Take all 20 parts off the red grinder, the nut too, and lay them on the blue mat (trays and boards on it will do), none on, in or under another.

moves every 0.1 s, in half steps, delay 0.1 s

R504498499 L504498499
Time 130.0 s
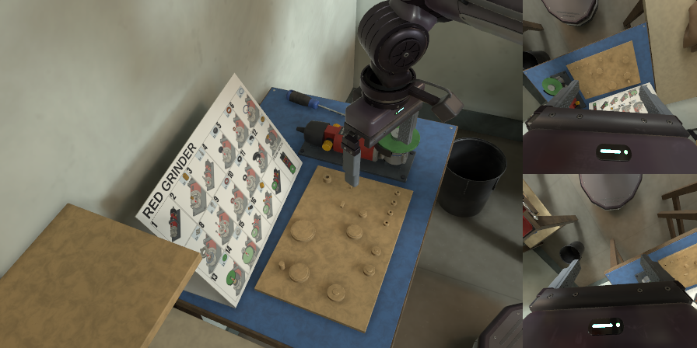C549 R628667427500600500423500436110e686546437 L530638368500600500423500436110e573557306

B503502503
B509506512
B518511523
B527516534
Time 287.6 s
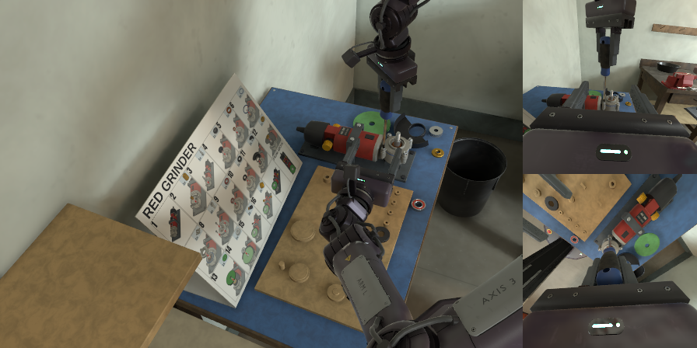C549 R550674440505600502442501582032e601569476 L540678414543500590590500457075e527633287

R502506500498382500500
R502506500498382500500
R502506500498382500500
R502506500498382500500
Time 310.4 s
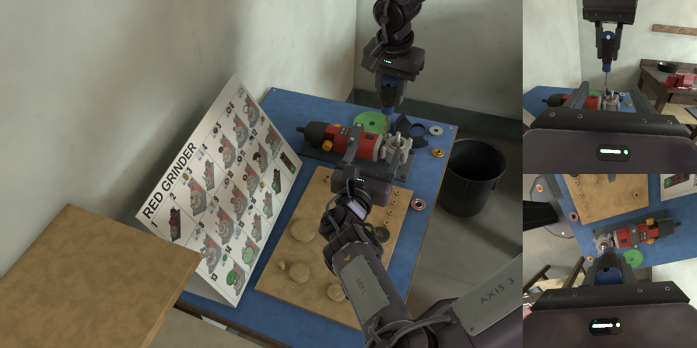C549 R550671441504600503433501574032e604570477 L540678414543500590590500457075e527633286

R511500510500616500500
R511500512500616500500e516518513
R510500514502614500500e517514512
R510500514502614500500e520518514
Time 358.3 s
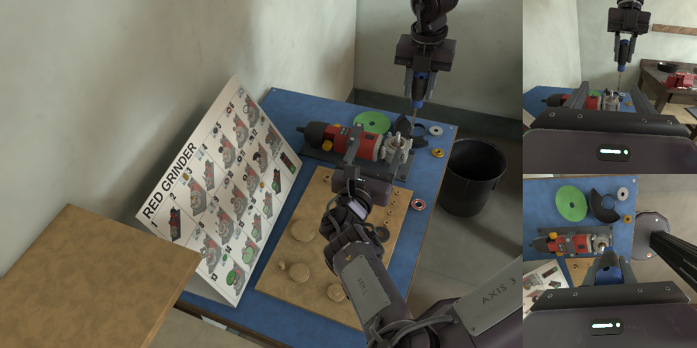C549 R566674445499600494599499483032e625582487 L540678414543500590590500457075e527634287

R504506499499382502500e480490495
R504506499499382502500
R502506500498382500500
R502506500498380500500e478486493
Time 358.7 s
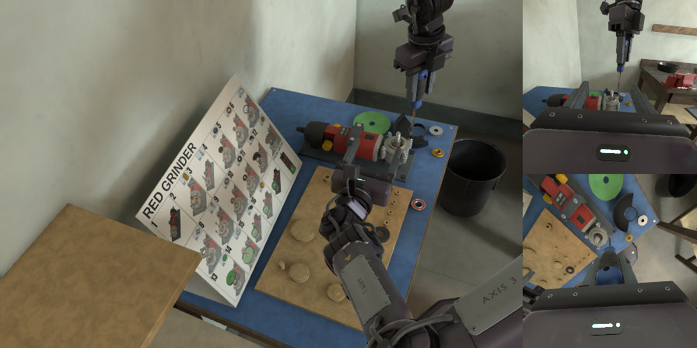C549 R567674445505600495576500565032e621580486 L540678414543500590590500457075e527633287

R502506500499380502500
R502506500499382502500e483484492
R502506500499382502500
R502506500499382502500
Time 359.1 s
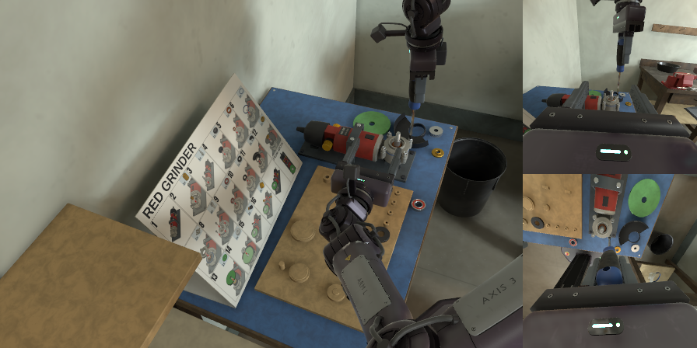C549 R567674446507600500498500600032e617576484 L540678414543500590590500457075e527633287

R500506500498382500500e491488496
R500506500498382500500
R500506500498382500500e500490498
R500506498498382500500
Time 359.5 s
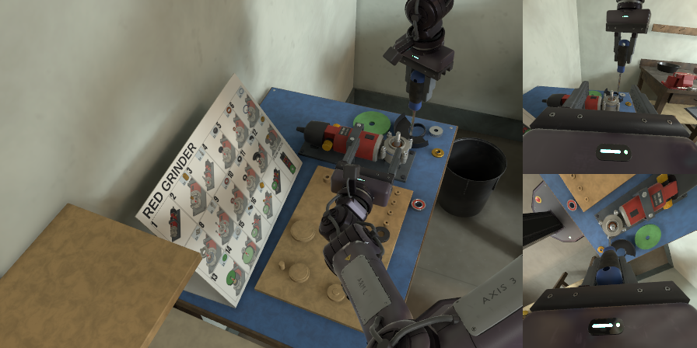C549 R567674446505600506421500562032e616573483 L540678414543500590590500457075e527633287

R500506498498382500500e506490499
R500506498498382500500
R500506498498390500500e514510507
R501506498498432500500
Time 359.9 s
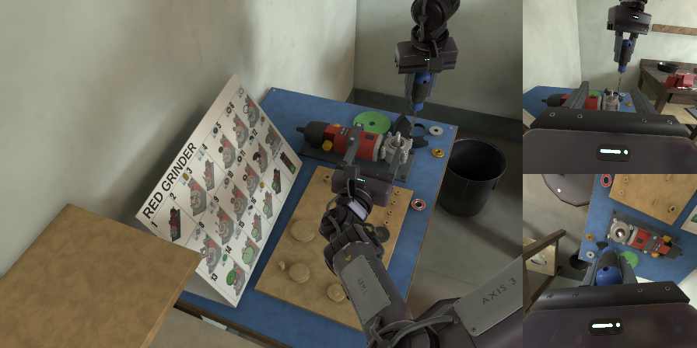C549 R566674446499600507402501480032e618572483 L540678414543500590590500457075e527633287

R502506500498474500500
hold
hold
R503498497500526500500
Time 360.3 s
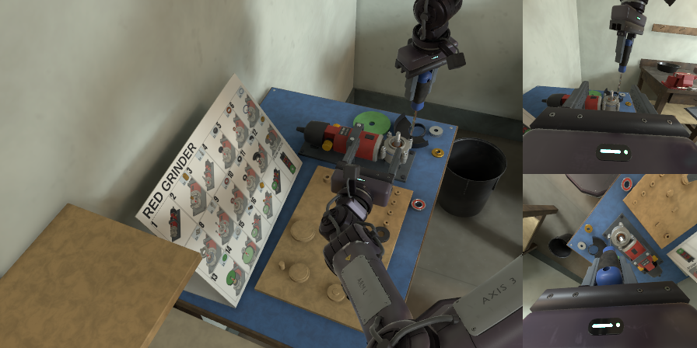C549 R566674446498600506408501460032e619572484 L540678414543500590590500457075e527633287

R503492497500556500500
R503490497498584500500
R504494499500606502500
R506496499500616500500
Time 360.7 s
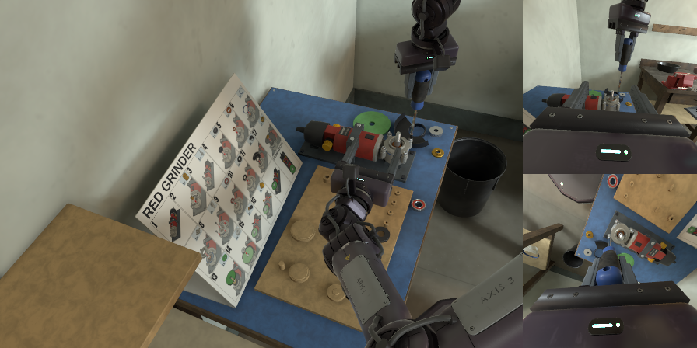C549 R566673446501600506400500509032e618574484 L540678414543500590590500457075e527633286

R503498497500618500500e492508500
R503498497500618500500
R503500497502616500500
R501500498502616500500e501512506
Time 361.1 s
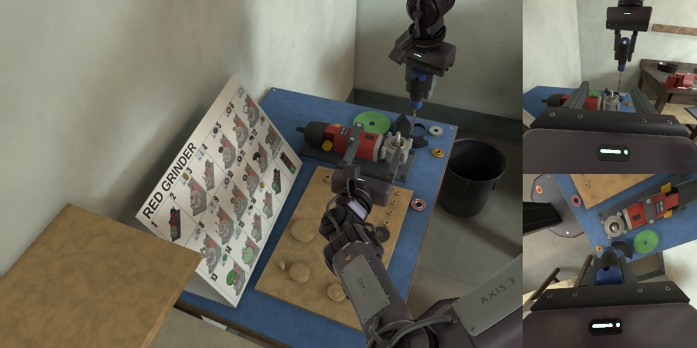C549 R567672446506600503445501583032e618577485 L540678414543500590590500457075e527633286

R503498497500618500500
R501498496500618502500
R501500496500618500500e512512505
R501498496500616500500
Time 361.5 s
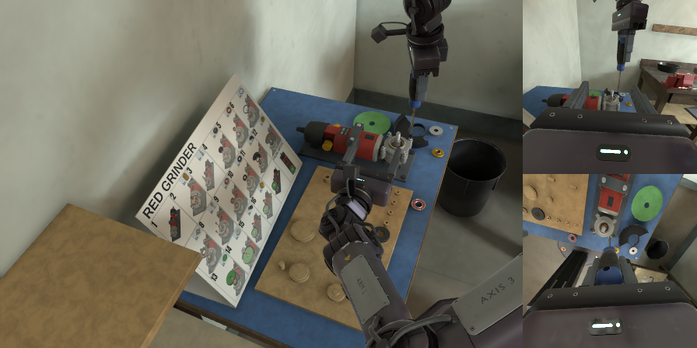C549 R567673445506600498530501595032e621580486 L540678414543500590590500457075e527633286

R501498498500616500500
R501498498502618500500e516512506
R500498498502618500500
R499498496500616500500
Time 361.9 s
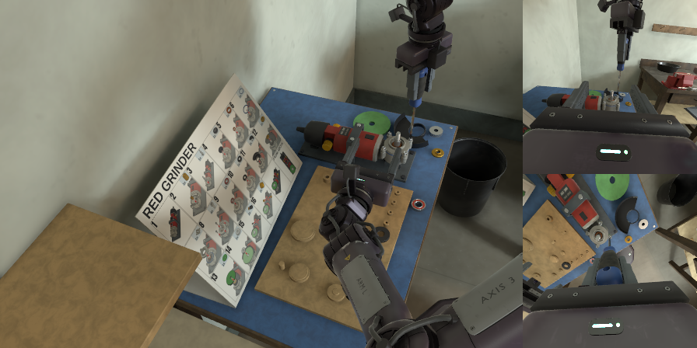C549 R567672445502600494593500536032e625583487 L540678414543500590590500457075e527633287

R500498498500616500500e513508503
R500498500500618500500
R500498498500618500500
R501498498500616500500e500502500
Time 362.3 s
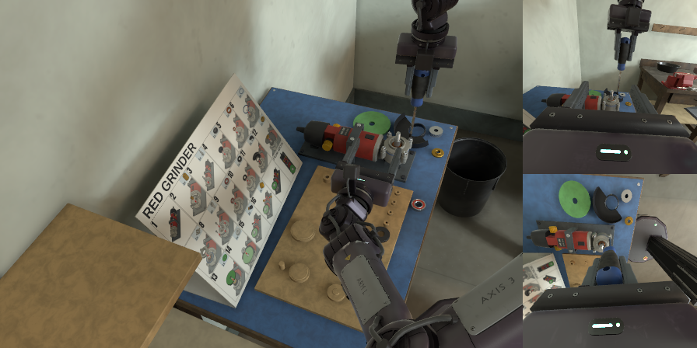C549 R566672445496600494587500450032e628585488 L540678414543500590590500457075e527633286

R500500500500610500500
R500502500500584500500
R502506500500552500500
R501508498500524500500
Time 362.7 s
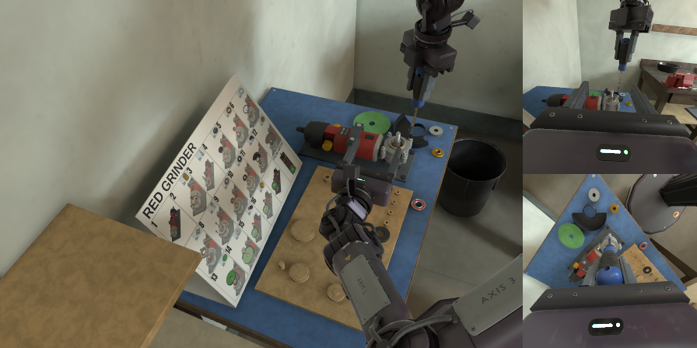C549 R566673446494600498533500406032e628586488 L540678414543500590590500457075e527633286

R501508498500498500500
R501506498500452500500
R503506497500406500500e498492499
R503506497498386500500
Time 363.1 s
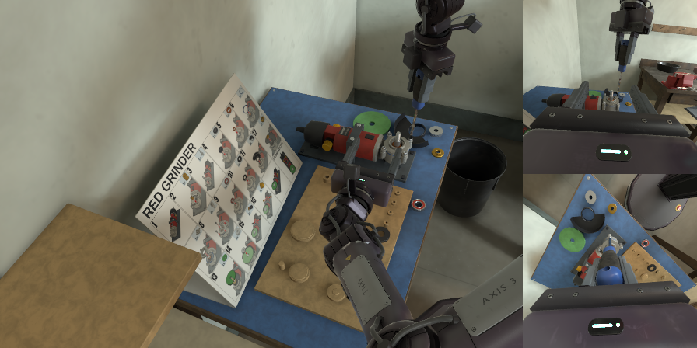C549 R566674445495600497550500413032e628585488 L540678414543500590590500457075e527633287

R503506497498382500500
R503506497500382500500
R503506497500382500500e483488498
R504506499498382500500
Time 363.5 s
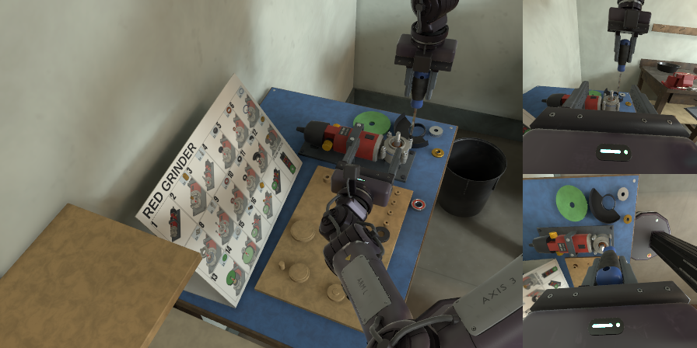C549 R566674445499600494599499483032e625583487 L540678414543500590590500457075e527633287

R504506499499382502500
R504506499499382502500e480490495
R504506499499382502500
R502506500499382502500
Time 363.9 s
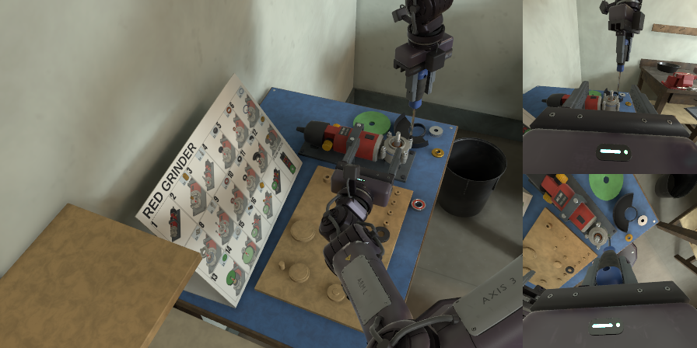C549 R567674445504600495583499556032e622581487 L540678414543500590590500457075e527633287

R502506500499382502500e479484491
R502506500498382500500
R502506500499382502500
R502506500499382502500
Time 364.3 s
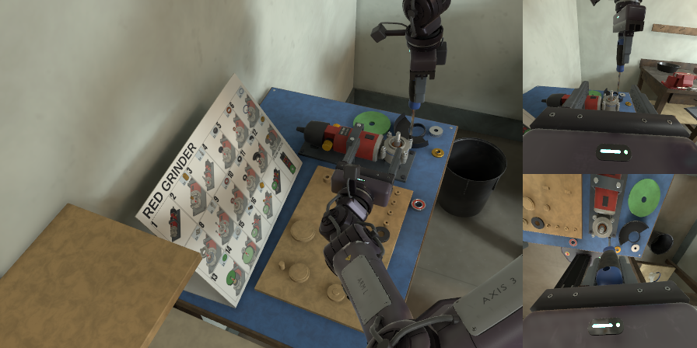C549 R567674446507600501498500600032e617577485 L540678414543500590590500457075e527633287

R500506500498382500500e491490496
R500506500498382500500
R500506500496382501500
R500506500498382500500e504490499
